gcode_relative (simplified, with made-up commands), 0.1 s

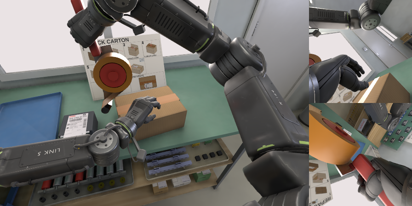R 609 -57 1197, 91 2 -41, -22 87 -45, 0, tips 8 33 87, 16 26 84, 5 25 68, -6 21 66, -15 22 65. L 448 -192 998, 40 -68 -62, -32 53 -79, 20, tips 12 -20 105, 18 -53 105, 4 -53 105, -10 -53 102, -23 -55 92. Base. Head -26 41. Camera 131 -37 1344, 67 -32 -66, -43 -90 0

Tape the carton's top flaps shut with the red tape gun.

T1 G91 G1 X-7.9 Y-21.6 Z-11.3 A4.1 B3.8 C-5.6 S0.0
T2 G91 G1 X-0.2 Y21.7 Z0.2 A1.0 B0.9 C2.3 S14.8
